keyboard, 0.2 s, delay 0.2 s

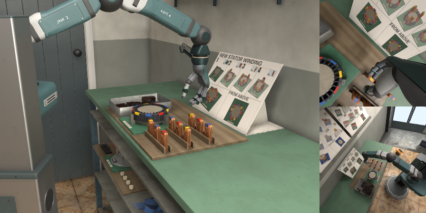R 110 323 1168, -56 79 -24, 73 61 31, 29, tips 15 25 124, 24 69 125, 7 69 125. Base. Camera 462, 0 29 96, 100 1 0

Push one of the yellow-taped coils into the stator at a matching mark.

> d2 f9 s1
